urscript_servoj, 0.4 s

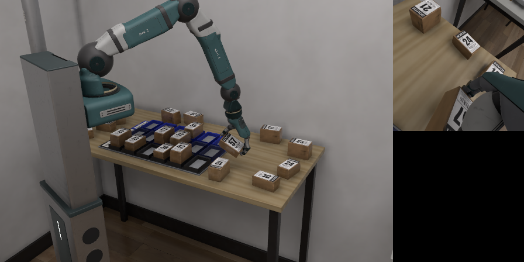R joints 21 58 100 13 53, 541 -148 122, -4 53 -84, 29 -80 -52, 96, tips 16 -9 123, 20 103 125, 4 101 126. Torso joints 862. Base. Camera -513 -1248 851, 57 72 -40, 78 -63 -3
servoj([0.3714, 1.0201, 1.7460, 0.2207, 0.9318])
rq_move(0)
set_thumb([0.016, -0.009, 0.123])
set_index([0.020, 0.103, 0.125])
set_middle([0.004, 0.101, 0.126])
set_torso([0.862])
set_base([0.000, 0.000, 0.0000])

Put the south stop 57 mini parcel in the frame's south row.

servoj([0.2469, 1.0832, 1.5694, 0.6672, 1.6518])
rq_move(42)
set_thumb([0.015, 0.003, 0.125])
set_index([0.020, 0.093, 0.127])
set_middle([0.005, 0.098, 0.126])
